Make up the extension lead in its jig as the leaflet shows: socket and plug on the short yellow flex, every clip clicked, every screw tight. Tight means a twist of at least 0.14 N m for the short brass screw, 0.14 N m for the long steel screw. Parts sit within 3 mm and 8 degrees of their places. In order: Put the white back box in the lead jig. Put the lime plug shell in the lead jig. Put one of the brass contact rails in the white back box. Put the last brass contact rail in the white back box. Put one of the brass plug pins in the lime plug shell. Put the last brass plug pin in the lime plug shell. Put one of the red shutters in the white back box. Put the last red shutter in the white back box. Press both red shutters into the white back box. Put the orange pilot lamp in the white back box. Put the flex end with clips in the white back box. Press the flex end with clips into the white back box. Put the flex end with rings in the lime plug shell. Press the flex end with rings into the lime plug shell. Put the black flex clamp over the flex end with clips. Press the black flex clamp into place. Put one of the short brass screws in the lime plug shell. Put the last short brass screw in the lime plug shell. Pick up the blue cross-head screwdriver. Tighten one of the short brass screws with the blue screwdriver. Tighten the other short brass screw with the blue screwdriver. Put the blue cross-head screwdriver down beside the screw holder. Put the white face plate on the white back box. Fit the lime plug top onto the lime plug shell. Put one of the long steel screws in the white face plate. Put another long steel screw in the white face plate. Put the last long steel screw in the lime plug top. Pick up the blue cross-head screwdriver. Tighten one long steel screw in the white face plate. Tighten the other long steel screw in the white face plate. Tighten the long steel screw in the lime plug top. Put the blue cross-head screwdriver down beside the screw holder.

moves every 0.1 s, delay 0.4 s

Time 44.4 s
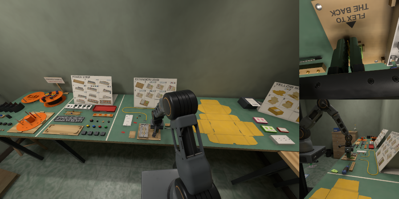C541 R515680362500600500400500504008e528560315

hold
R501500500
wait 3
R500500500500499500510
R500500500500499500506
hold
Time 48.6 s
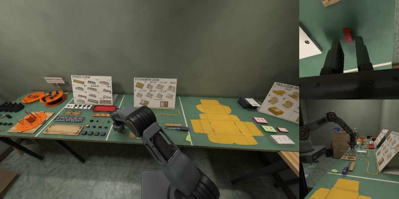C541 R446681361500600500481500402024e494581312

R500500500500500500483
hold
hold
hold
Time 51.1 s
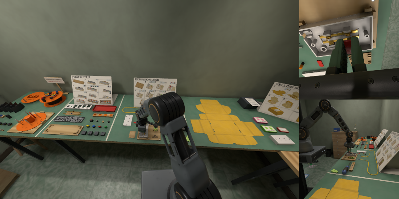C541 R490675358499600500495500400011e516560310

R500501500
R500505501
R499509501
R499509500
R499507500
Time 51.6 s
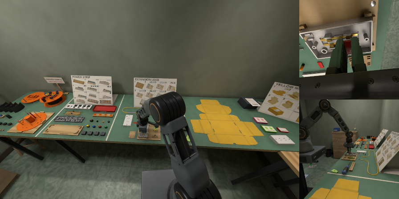C541 R490675358500600500496500400011e517560310

R500504500
hold
hold
R500501500500499500510
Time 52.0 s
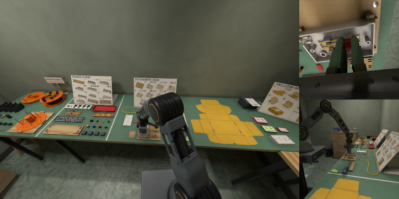C541 R490678358500600500496500400011e516562311

R500501500500499500507
R500501500500500500500
hold
R499496500
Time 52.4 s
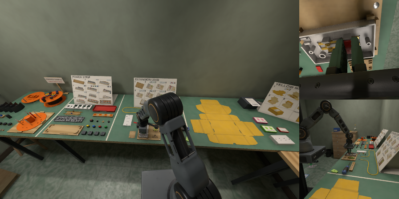C541 R490679358500600500496500400011e515562312

R496489500
R491487500
R487489501
R488494501
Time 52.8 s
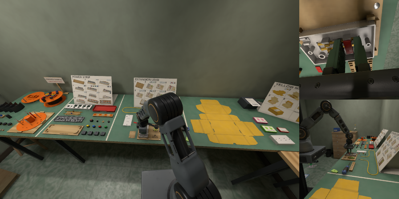C541 R490679358500600500496500400018e515562311

R494497500
hold
hold
hold
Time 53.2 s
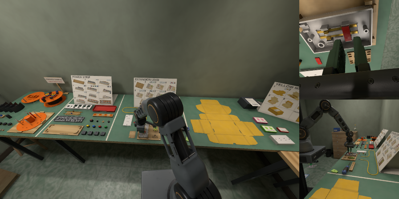C541 R485674359500600500496500400018e515561309

R493500511500501500506
R485500523500503500500
R476500534500505500500
R471499541500506500500
R469499544500506500500
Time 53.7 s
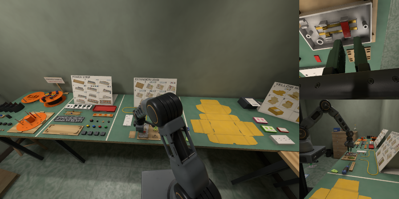C541 R484674359500600500496500400018e514562310

R470500542500506500500
R478507530500504500500
R488514517
R496512507
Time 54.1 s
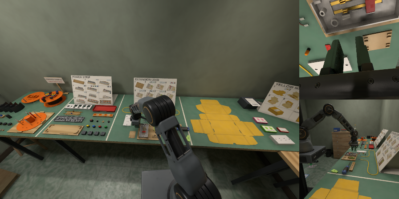C541 R474673374500600500489500401024e508574318

R499505502
hold
hold
R507509499500501500500
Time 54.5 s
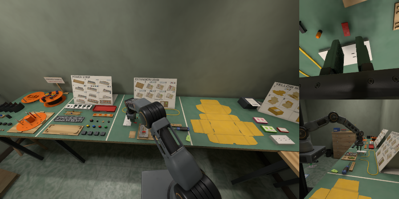C541 R465677385500600499484499401024e504586323

R512517498
R510520499
R505517499
R501509500
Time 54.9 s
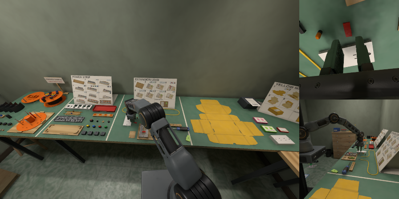C541 R465678385500600500484500401024e505586323

R500503500
hold
hold
R500501500500500500500
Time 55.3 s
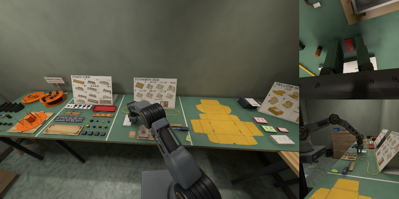C541 R469685385500600499483500401024e505588324

R500500500500500500482
hold
hold
hold
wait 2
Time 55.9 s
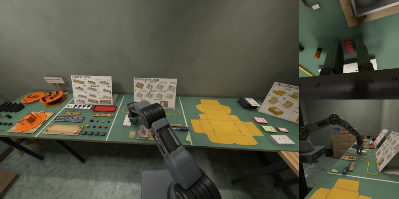C541 R469685385500600500483500401024e505588324

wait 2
R500489500
R502477498
R514472489500498500500
R527477478500495500500
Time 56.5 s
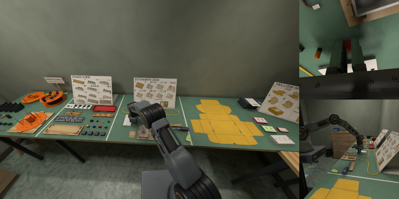C541 R469686385500600500483500401011e505588324

R536487470500493500500
R540497467499493500500
R535501472499494500500
R526501479500496499500
